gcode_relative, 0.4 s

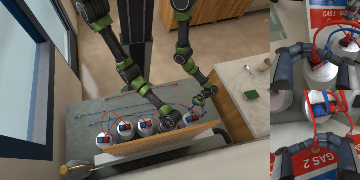R 605 96 248, 13 28 -95, -16 95 26, 6, tips 0 -11 126, 12 12 131, -12 13 131. L 512 335 216, 90 -40 -16, -42 -90 -11, 6, tips 0 11 126, 12 -12 130, -12 -13 131. Base. Camera 764 -106 1250, -46 4 -89, 14 99 -3

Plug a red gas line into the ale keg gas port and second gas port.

T1 G91 G1 X8.6 Y0.7 Z0.2 A0.0 B0.0 C0.0 S0.0
T1 M100 (thumb) 0.0 2.8 -1.8
T1 M100 (index) 0.0 -1.5 -0.5
T1 M100 (middle) 0.0 -1.5 -1.0
T2 G91 G1 X0.2 Y0.1 Z-8.7 A0.0 B0.0 C0.0 S0.0
